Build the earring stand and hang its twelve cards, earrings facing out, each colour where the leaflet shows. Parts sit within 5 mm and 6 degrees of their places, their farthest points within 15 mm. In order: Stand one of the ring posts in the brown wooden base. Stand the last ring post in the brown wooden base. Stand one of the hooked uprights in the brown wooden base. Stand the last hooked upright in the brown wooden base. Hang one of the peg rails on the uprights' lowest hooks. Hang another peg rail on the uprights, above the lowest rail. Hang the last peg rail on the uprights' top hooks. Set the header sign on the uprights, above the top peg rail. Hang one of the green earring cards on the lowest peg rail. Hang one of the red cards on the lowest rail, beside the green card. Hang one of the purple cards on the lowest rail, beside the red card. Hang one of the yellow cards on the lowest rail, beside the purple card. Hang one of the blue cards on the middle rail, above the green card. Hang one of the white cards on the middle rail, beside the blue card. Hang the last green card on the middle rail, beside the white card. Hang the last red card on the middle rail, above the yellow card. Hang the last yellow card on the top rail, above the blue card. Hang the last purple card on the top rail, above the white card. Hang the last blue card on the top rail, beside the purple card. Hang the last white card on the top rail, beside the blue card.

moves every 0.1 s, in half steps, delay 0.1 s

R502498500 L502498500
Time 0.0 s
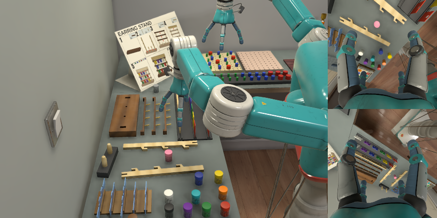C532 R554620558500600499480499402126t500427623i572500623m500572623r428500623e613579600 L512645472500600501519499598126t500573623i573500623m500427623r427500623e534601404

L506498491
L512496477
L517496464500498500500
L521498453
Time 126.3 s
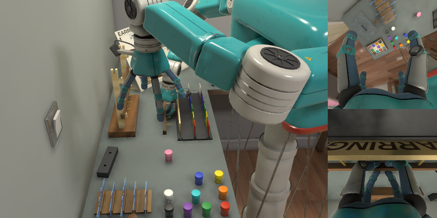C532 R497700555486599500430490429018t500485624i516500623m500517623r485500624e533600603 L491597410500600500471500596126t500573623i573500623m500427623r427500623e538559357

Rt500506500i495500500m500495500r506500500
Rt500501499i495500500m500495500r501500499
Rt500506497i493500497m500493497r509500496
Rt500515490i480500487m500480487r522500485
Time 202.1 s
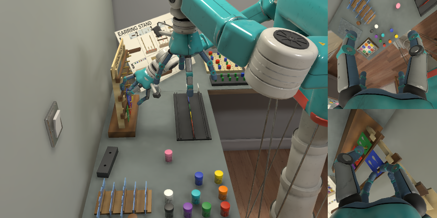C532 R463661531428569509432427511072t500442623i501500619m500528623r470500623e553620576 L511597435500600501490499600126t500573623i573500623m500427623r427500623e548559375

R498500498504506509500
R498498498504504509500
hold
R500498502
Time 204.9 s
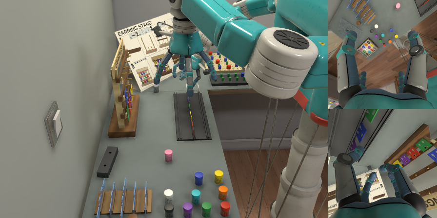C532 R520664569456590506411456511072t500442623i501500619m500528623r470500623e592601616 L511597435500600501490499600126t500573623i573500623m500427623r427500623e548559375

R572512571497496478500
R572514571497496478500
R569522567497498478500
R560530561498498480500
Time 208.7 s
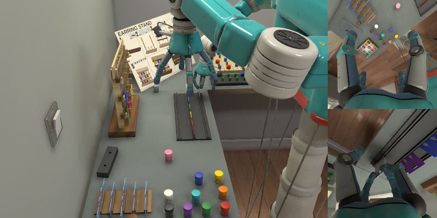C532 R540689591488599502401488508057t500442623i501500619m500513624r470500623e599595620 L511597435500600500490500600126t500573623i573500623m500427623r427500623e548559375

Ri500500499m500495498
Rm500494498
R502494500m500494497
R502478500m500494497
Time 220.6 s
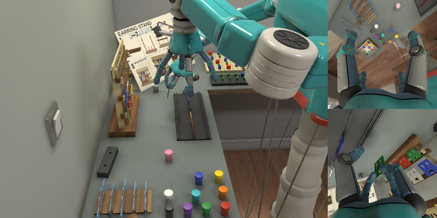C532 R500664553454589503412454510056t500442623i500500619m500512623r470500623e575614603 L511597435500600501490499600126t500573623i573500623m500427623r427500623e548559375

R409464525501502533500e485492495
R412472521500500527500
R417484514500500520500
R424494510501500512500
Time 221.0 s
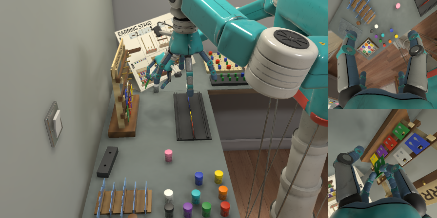C532 R482659558438578503422438510056t500442623i500500619m500512623r470500623e572613602 L511597435500600501490499600126t500573623i573500623m500427623r427500623e548559375

R438502505499500506500
R453504502
R476502501
hold
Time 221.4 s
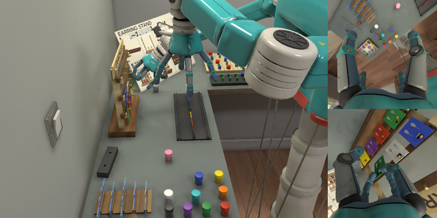C532 R470660559435576503425435511056t500442623i500500619m500512623r470500623e566614596 L511597435500600500490500600126t500573623i573500623m500427623r427500623e548559375

hold
hold
R496498501504502499500
R490498500
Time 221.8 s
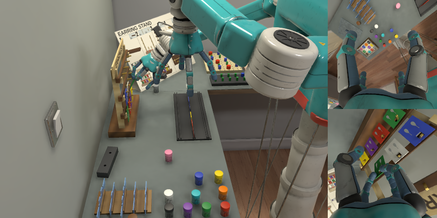C532 R469660559435576503425435511056t500442623i500500619m500512623r470500623e565614595 L511597435500600500490500600126t500573623i573500623m500427623r427500623e548559375

R487498499502500500500
R488500501
R488500501
R488500502
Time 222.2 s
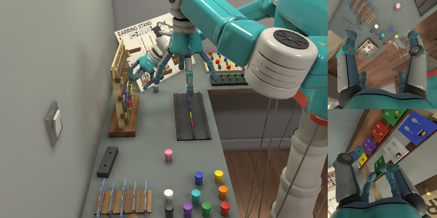C532 R466660559435576505424435510056t500442623i500500619m500512623r470500623e563614593 L511597435500600500490500600126t500573623i573500623m500427623r427500623e548559375

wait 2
R502496500
hold
Ri501500500m500506500
Ri501500499
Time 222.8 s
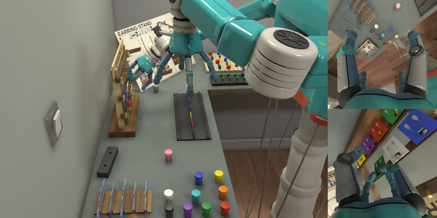C532 R465661559435576505424435510056t500442623i500500619m500512623r470500623e562614592 L511597435500600500490500600126t500573623i573500623m500427623r427500623e548559375

Ri502500499m500506500
Ri501500499m500506499
Ri500500501m500506499
Rm500507500
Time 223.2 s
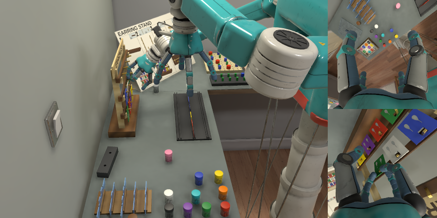C532 R465661559435576505424435510061t500442623i501500618m500517623r470500623e562614592 L511597435500600500490500600126t500573623i573500623m500427623r427500623e548559375

Rm500509501
hold
hold
hold
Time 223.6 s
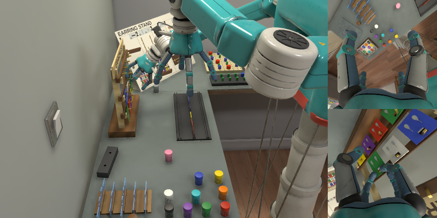C532 R465661559435576505424435510070t500442623i501500619m500526623r470500623e562614592 L511597435500600500490500600126t500573623i573500623m500427623r427500623e548559375

R500498500503502505500
R500498498504502509500
R500500498502502512500
R498498498503502514500
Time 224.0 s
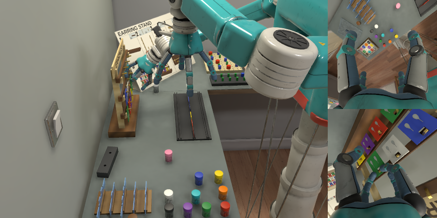C532 R465661559433574507427433509072t500442623i501500619m500528623r470500623e562615592 L511597435500600500490500600126t500573623i573500623m500427623r427500623e548559375

R498500498503502516500
R498500498503502514500
R498498498503502514500
R498498498504502511500
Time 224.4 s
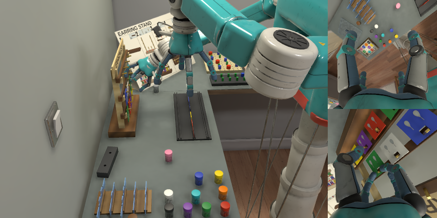C532 R463661559425566510435425509072t500442623i501500619m500528623r470500623e565619591 L511597435500600500490500600126t500573623i573500623m500427623r427500623e548559375

hold
R502496500500500502500
hold
hold
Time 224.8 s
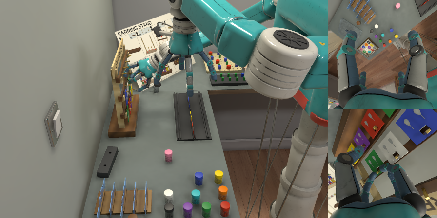C532 R463661559423563511438422508072t500442623i501500619m500528623r470500623e565620591 L511597435500600501490499600126t500573623i573500623m500427623r427500623e548559375

R520494500e511496514
R543490499498500500500e526496525
R567482498e540498536
R582478493500498498500
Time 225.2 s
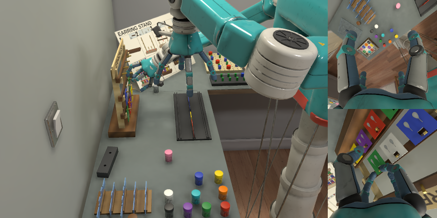C532 R467660558423562511438422508072t500442623i501500619m500528623r470500623e568620593 L511597435500600501490499600126t500573623i573500623m500427623r427500623e548559375

R591486477500498490500
R587496459498498480500
R582508442497498474500
R576514435498498470500
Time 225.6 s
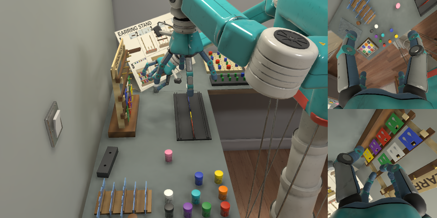C532 R485658554427568509433427508072t500442623i501500619m500528623r470500623e575620599 L511597435500600500490500600126t500573623i573500623m500427623r427500623e548559375

R576516433498498470500
R575516431498498470500
R573516431498498470500e481518467
R573516431497498468500e480518463
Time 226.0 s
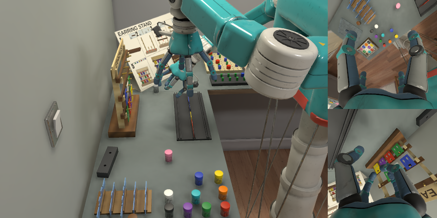C532 R504662537446584506417445509072t500442623i501500619m500528623r470500623e572624592 L511597435500600500490500600126t500573623i573500623m500427623r427500623e548559375

R574518433497498468500e483524459
R572518434496498470500e486528454
R568524436496498472500
R563534442497498474500
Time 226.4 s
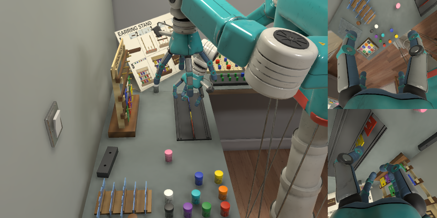C532 R518666524463593504407463509072t500442623i501500619m500528623r470500623e569628585 L511597435500600500490500600126t500573623i573500623m500427623r427500623e548559375

R546550457498500480500
R531558473499500486500
R516554486
R505542495
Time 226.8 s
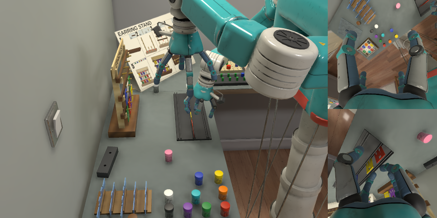C532 R529678514479598502403479508072t500442623i501500619m500528623r470500623e571635577 L511597435500600500490500600126t500573623i573500623m500427623r427500623e548559375

R502524500
hold
hold
hold
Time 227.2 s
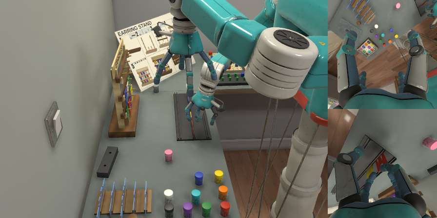C532 R529683514479598502403479508072t500442623i501500619m500528623r470500623e573636577 L511597435500600500490499600126t500573623i573500623m500427623r427500623e548559375

hold
R498504500501500494500
R494510499499500486500
R492512500500500482500
R492514500501500484500
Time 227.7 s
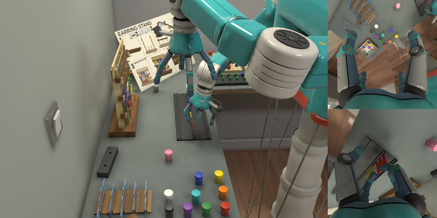C532 R528684514485599502401485508072t500442623i501500619m500528623r470500623e572636576 L511597435500600500490499600126t500573623i573500623m500427623r427500623e548559375

R496518499499500488500
R498518498
R502510500500500500500
R504504501501500504500
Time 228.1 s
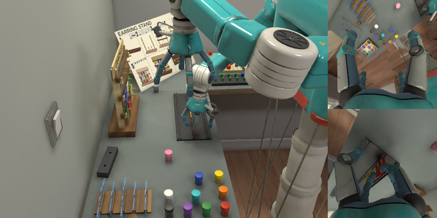C532 R527689514493600502401493509072t500442623i501500619m500528623r470500623e570636573 L511597435500600500490500600126t500573623i573500623m500427623r427500623e548559375

R504500499500500508500
R502498500500500508500
hold
R502498502
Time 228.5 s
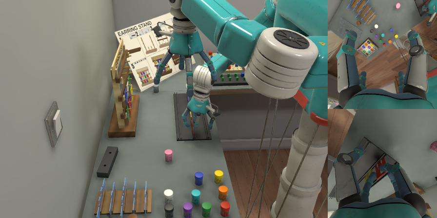C532 R527689514488599502401488508072t500442623i501500619m500528623r470500623e571637574 L511597435500600500490500600126t500573623i573500623m500427623r427500623e548559375

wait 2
Rm500492500
Rm500494501
Rm500494501
Rm500494501
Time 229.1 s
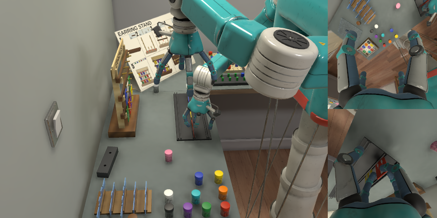C532 R527689514488599502401488509068t500442623i501500619m500524624r470500623e571637574 L511597435500600500490499600126t500573623i573500623m500427623r427500623e548559375

Rm500493500
Rm500492499
Rm500492498
hold
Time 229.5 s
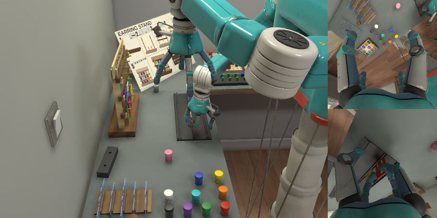C532 R527689514488599502401488509061t500442623i501500619m500517624r470500623e571637574 L511597435500600500490500600126t500573623i573500623m500427623r427500623e548559375

Rm500497499
Ri500500499m500497499
Rm500496499
Rm500494499
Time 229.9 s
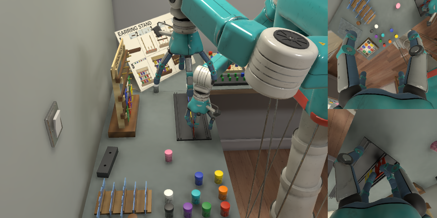C532 R527689514488599502401488509057t500442623i501500619m500513623r470500623e571637574 L511597435500600500490500600126t500573623i573500623m500427623r427500623e548559375

R502494500m500494499
R502478500m500493498
R500456502
R493436514499500504500
